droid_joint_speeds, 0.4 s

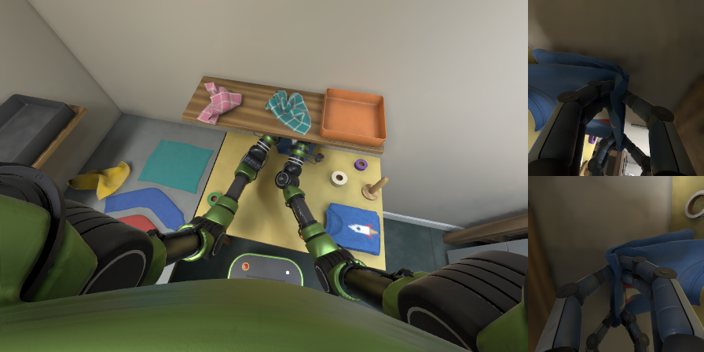R joints -27 4 80 -127 -53 -64, 660 -112 190, 91 -32 -28, -28 4 -96, 2, tips 0 -9 142, 12 11 145, -12 10 145. L joints -14 10 72 151 -38 24, 706 -5 189, 85 -46 -26, 17 -23 96, 1, tips 0 10 145, 12 -9 145, -12 -8 147. Torso joints 670. Base. Camera 98 8 876, 45 6 -89, 13 -99 0

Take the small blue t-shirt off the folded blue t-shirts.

[-0.10, -0.10, 0.19, 0.45, 0.07, -0.35, 1.00, 0.000, 0.000, 0.000, 0.000, 0.000, 0.000, 0.000, 0.000, 0.000, 0.02, -0.16, 0.28, -0.40, 0.32, 0.42, 1.00, 0.000, 0.000, 0.000, 0.000, 0.000, 0.000, 0.000, 0.000, 0.000, 0.000, 0.000, 0.000, 0.000]
